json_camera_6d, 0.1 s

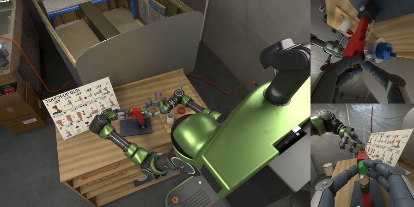R -58 37 1221, -99 12 -8, -14 -78 61, 9, tips 0 -14 144, 12 10 145, -12 14 146. L -182 50 1197, 70 -17 70, -71 -27 65, 1, tips 0 11 146, 12 -10 146, -12 -6 145. Base. Camera 2066, -1 -61 -79
{"right": {"position": [-0.058, 0.037, 1.221], "rotation": [-0.012, -0.614, -0.789, -0.138, -0.781, 0.610], "gripper": 0.009, "thumb": [0.000, -0.014, 0.144], "index": [0.012, 0.010, 0.145], "middle": [-0.012, 0.014, 0.146]}, "left": {"position": [-0.182, 0.050, 1.197], "rotation": [-0.076, 0.950, 0.304, -0.711, -0.265, 0.651], "gripper": 0.001, "thumb": [0.000, 0.011, 0.146], "index": [0.012, -0.010, 0.146], "middle": [-0.012, -0.006, 0.145]}, "base": [0.000, 0.000, 0.000]}

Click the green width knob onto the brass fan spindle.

{"right": {"position": [-0.067, 0.038, 1.221], "rotation": [-0.011, -0.615, -0.789, -0.138, -0.780, 0.610], "gripper": 0.000, "thumb": [0.000, 0.007, 0.135], "index": [0.012, -0.003, 0.139], "middle": [-0.012, -0.008, 0.135]}, "left": {"position": [-0.177, 0.048, 1.198], "rotation": [-0.079, 0.950, 0.303, -0.709, -0.267, 0.653], "gripper": 0.009, "thumb": [0.000, 0.011, 0.146], "index": [0.012, -0.009, 0.146], "middle": [-0.012, -0.022, 0.151]}, "base": [0.000, 0.000, 0.000]}
